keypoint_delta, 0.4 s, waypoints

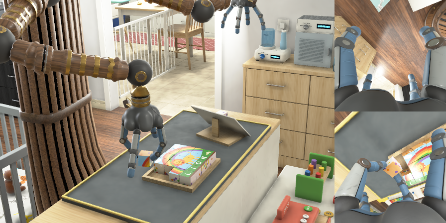R -101 689 1348, 0 100 4, 97 1 -25, 36, tips 0 -28 179, 132 0 168, 0 28 178, -138 0 165. L 384 511 2455, 0 100 0, -39 0 -92, 195, tips 0 110 179, 110 0 179, 0 -110 179, -110 0 179. Base. Camera 801, -1 37 93, 100 4 0

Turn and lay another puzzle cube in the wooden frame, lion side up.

R490546459521502502485500490t500503499i501500499m500495498r500500500 L500500500 B500500500
